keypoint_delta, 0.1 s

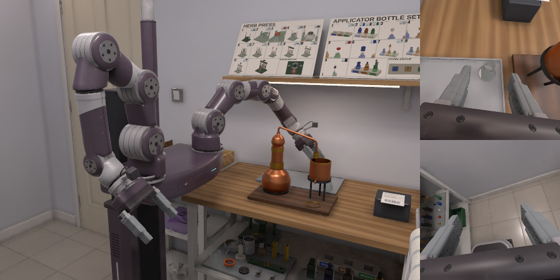R -128 405 793, 70 68 -23, -50 23 -84, 94. L 498 444 1519, 55 71 -45, -63 0 -77, 60. Base. Camera 591, 0 23 97, 100 0 0

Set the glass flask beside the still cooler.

R500500499 L499510504497499497500499495
